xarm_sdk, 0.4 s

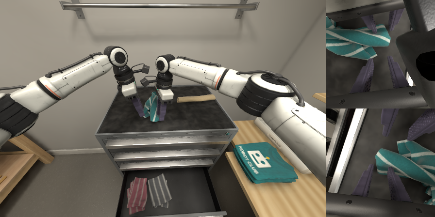R 564 -12 990, -3 10 -99, 97 25 0, 35. L 562 82 1027, 4 -19 -98, -98 -21 0, 36. Base. Head -3 40. Camera 155 -4 1380, 77 -4 -64, -5 -100 0
right.set_servo_cartesian([563.9, -12.0, 990.2, -179.8, -5.8, 104.2])
right.set_gripper_position(235)
left.set_servo_cartesian([561.8, 82.2, 1026.6, -180.0, -11.4, -77.6])
left.set_gripper_position(239)
base.move(0.0, 0.0, 0.0)
head.move(-3.0, 39.9)

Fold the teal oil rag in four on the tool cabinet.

right.set_servo_cartesian([563.8, -11.6, 974.4, -180.0, -5.1, 104.3])
left.set_servo_cartesian([561.8, 84.3, 1027.6, -179.6, -11.9, -77.7])
base.move(-0.3, 0.0, 0.0)
